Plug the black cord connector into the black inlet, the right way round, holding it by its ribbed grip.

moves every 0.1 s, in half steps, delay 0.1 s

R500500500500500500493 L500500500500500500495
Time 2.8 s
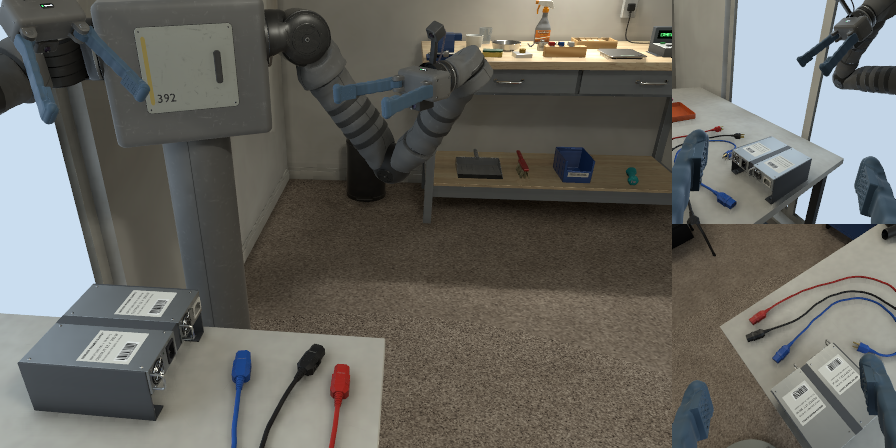C526 R420543435555573459441500419124e333555432 L509554479418507443443502582124e533613562

R520518489504508502500e508494497 L503506490505502503500
R550546476512522503486e521484488 L506516475515504509490
R578572463518534504500e536474481 L507526461521506514500
R590588459521540504483e548468477 L510532454527506514489
R591594461520544502500e555468476 L510536454530506515500
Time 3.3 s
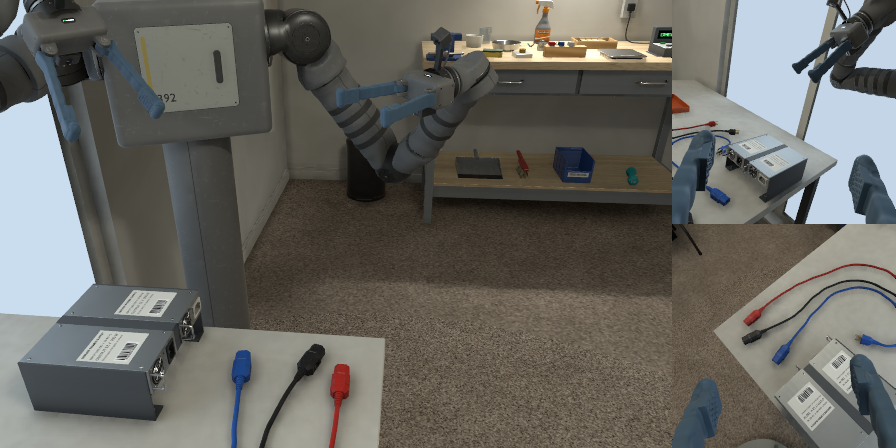C526 R430552430547578458430504429103e338552430 L510557474416507446446491584109e534612560

R589596465518546501493e561470477 L511538456531504514495
R585598468516548498500e567472478 L512542460532504511500
R581600474515548496493e569474481 L513544462532504511495
R579604478513548494500e576476483 L515546465532504508500
R580606482512548493493e583478485 L520548464533504510495
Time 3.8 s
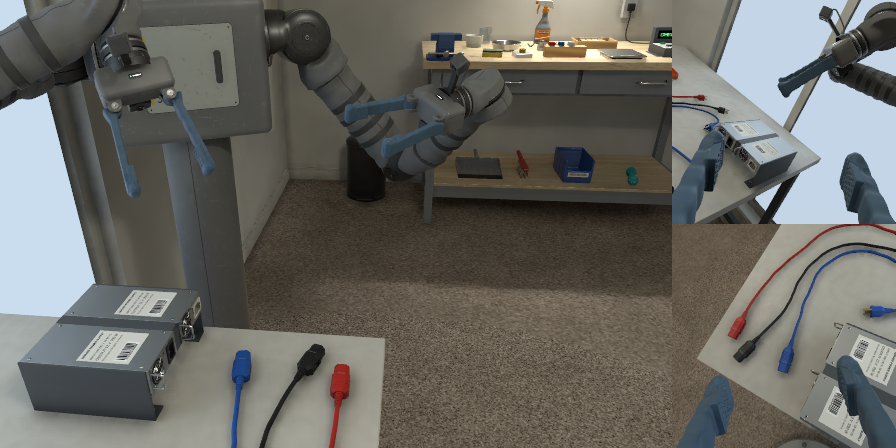C526 R447572424533583455411511456089e352546426 L512565466413510452451469581099e538609557

R582608484512548493500e591480489 L524548463533504510500
R584608484512548493493e599482493 L529546462532504511495
R587610484515548496500e607486497 L532544460532504511500
R587610484518546496493e612490503 L536542456532504511495
R588608486520544499500e613492507 L538540452530506512500
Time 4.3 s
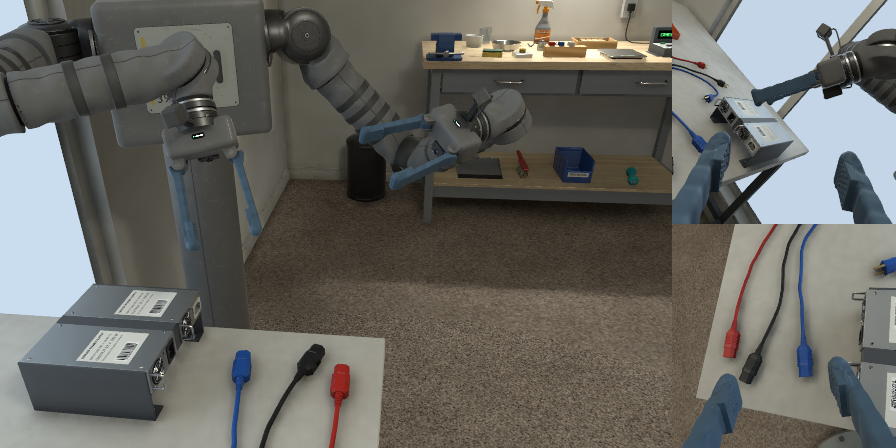C526 R464594421520586454402517489068e372542424 L518574459410513458457448574084e543605552

R586606486524542501493e612494513 L542536446528506513495
R583598488527540502500e609498518 L541532442528506513500
R578590489531538504494e603506523 L540530438530506515495
R571580492534536504500 L533526433530506512500
R567574495538534506493 L527524428532506511495
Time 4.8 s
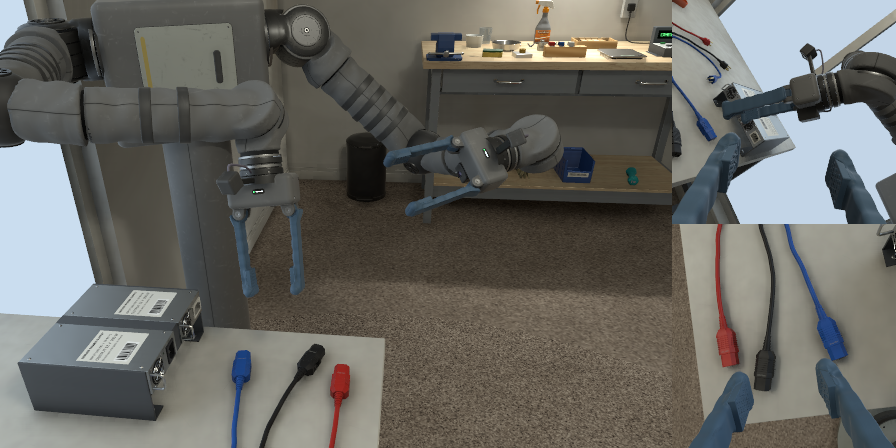C526 R479613419506594467403512519055e394542428 L526581447407512465467430564074e549598540

R562568497538532506500 L517524425530506509500
R558562500537532509500 L505522422532506508500
R547548501529526508500 L499518437527504504500
R530528502519516505500 L496510460
hold
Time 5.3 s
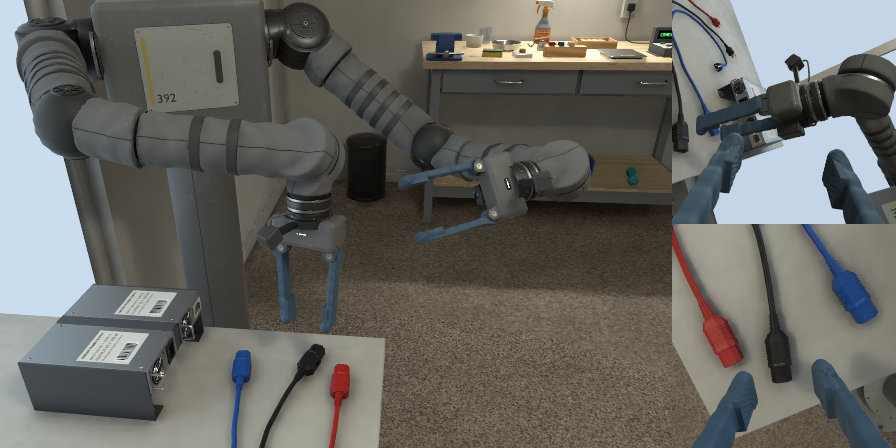C526 R490624419495599489408500539048e411549437 L528585434405512472474417550069e551590525

hold
hold
hold
R500532497499500498494
R501562494500498497500
R499576493
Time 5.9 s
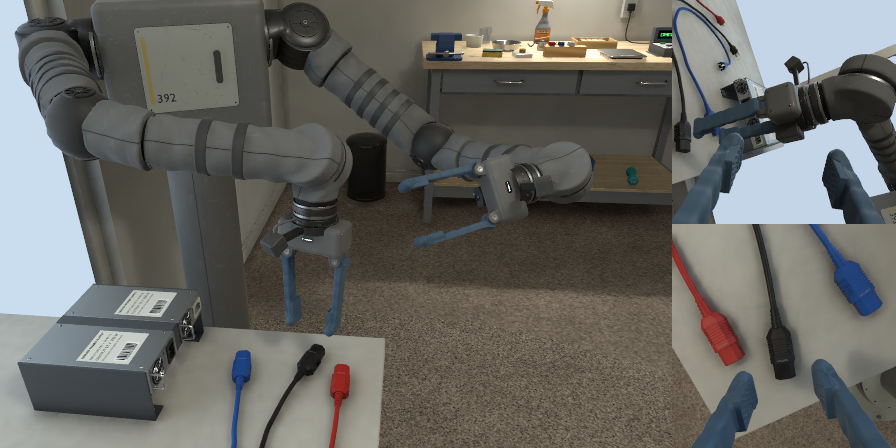C526 R490627419495599490408500540048e412552437 L528585433405513471474417549069e551590524

R499568493 L502500499
R499552496499500498500
R499540496
R499526498
hold
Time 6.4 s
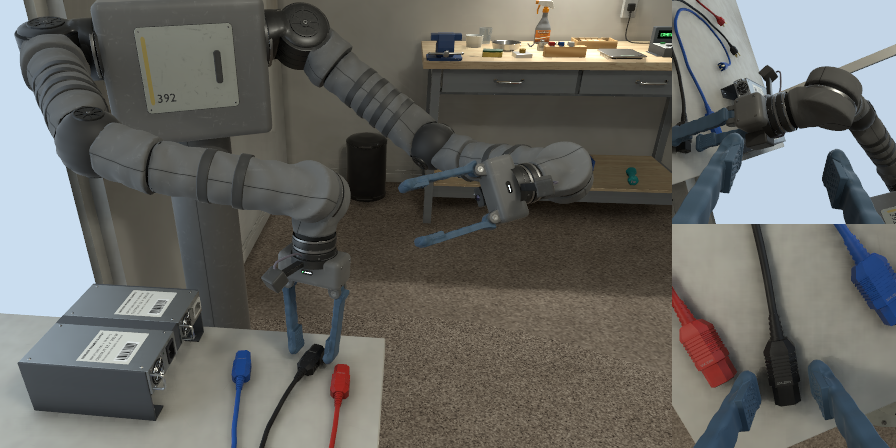C526 R490639417496599491408500539042e412559439 L528585433405513471474417549069e551589524

R500504500
R500500500500500500460
R500500500500500500460
R500500500500500500460
hold
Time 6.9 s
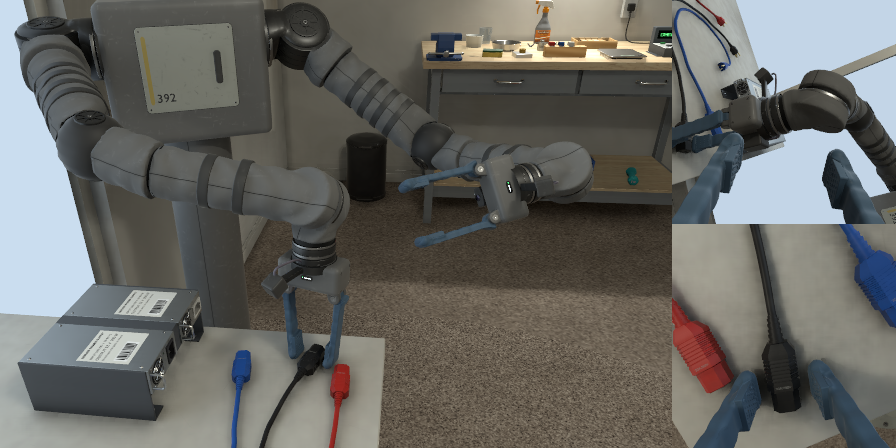C526 R490640417496599491408500540035e412559439 L528585433405513471474417549069e551589524

R500500500500500500474
hold
R500492500 L498502497503500500495
R500458500 L489508476511500501500
R499418498499498498500 L476516453522500498490
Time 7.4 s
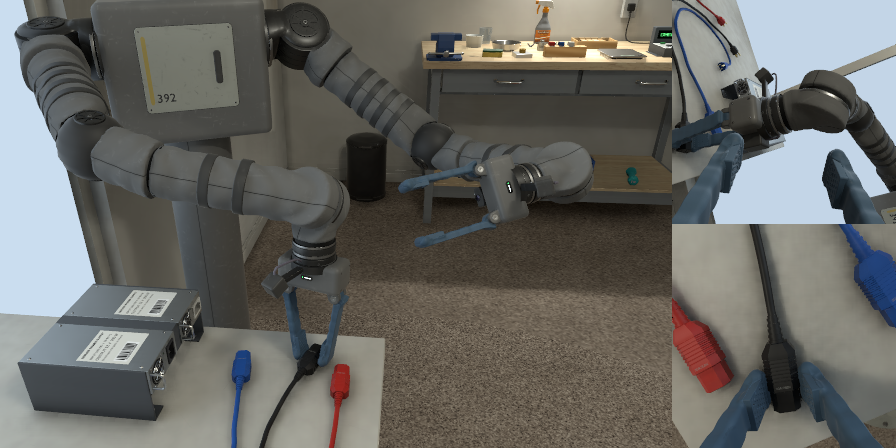C526 R490638417496599490408500540025e412558439 L528585432405513472474416548069e550589523

R492394493498490491500 L462522436529500498500
R483394488498482484500 L451524432532500495486
R474412483497472477500 L442526434532500492500e467488432
R471432480497468474500 L435526434533500490496
R471448480498466471500 L430528438533498487500
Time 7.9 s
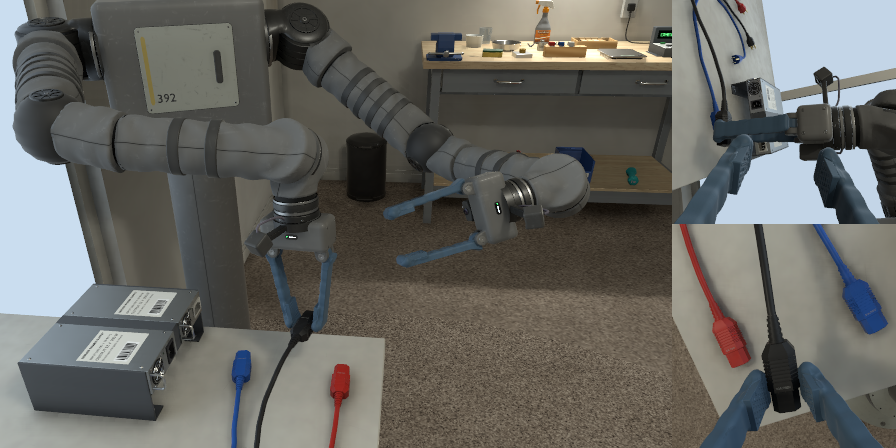C526 R487620415508599489405511527025e399549431 L518590419405521476472409530050e546586510

R471458480496466470500 L426528442532496485495
R469464481496466470500 L424528446530496484500
R468466479494464469500 L422526447529496485495
R468468479494464469500 L421526448529496485500
R469470481494464469500 L420526451528494483495
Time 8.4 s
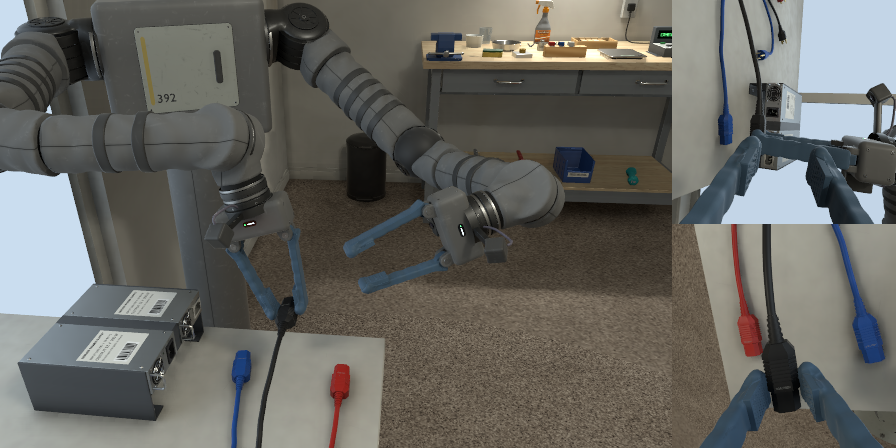C526 R481612411531595490405531504025e378551426 L503595408408535480463408509040e539584500

R469470481496466470500 L419526452529494482500e453494450
R471470482496468470500 L421524455526494482500
R479478486498476478500 L444518468
R488486492497486487500 L468510482509498493500
hold
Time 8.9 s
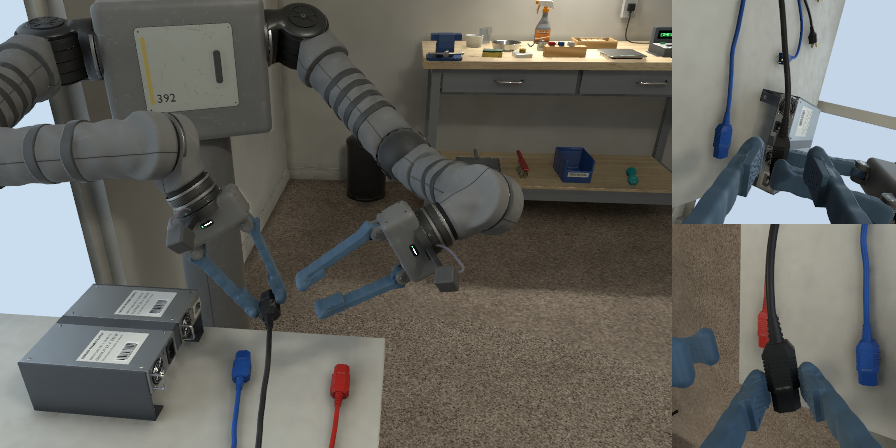C526 R476607408548588496413547485025e363556426 L490600400413547484454412494035e531583491

L499502498502498499500
R499500498
hold
L500500500
hold
L487504500
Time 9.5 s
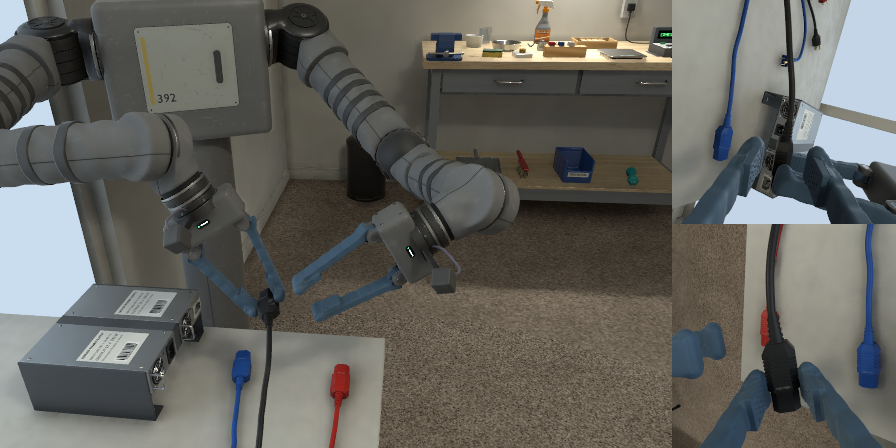C526 R476607408549587496413548484025e362556426 L490600400413547484453412493035e531583491

L466514499500502500500
L446524497
L433530497
L436530500500502500500
L445526508
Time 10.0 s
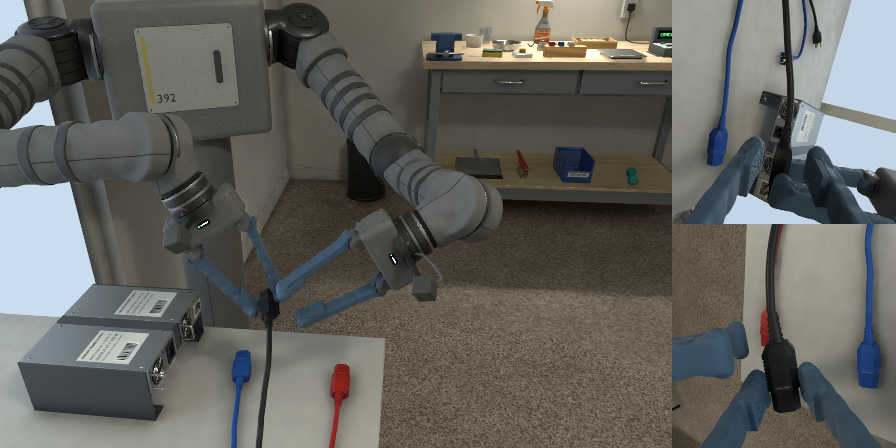C526 R476607408549587496413547484025e363556426 L482603399413547485453412493035e526587491

L460518511
hold
hold
hold
L498500501500500500465
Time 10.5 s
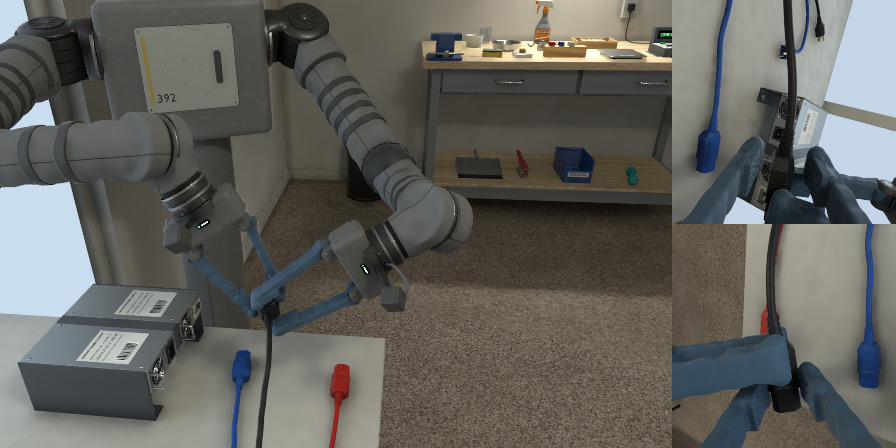C526 R476607408549587496413548484025e363556426 L475606400413547485453412493035e525590492

hold
hold
hold
hold
hold
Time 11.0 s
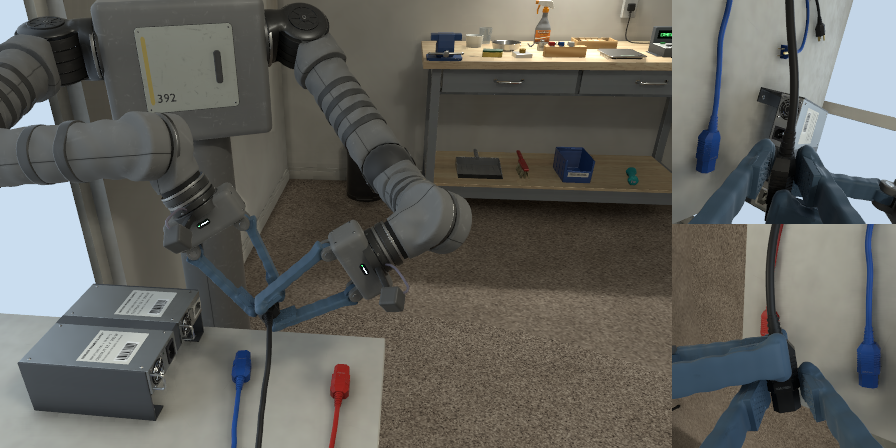C526 R476607408549587496413548484025e363556426 L475606400413547485453412493017e525590492

R500502500500500500519
hold
hold
hold
hold
hold
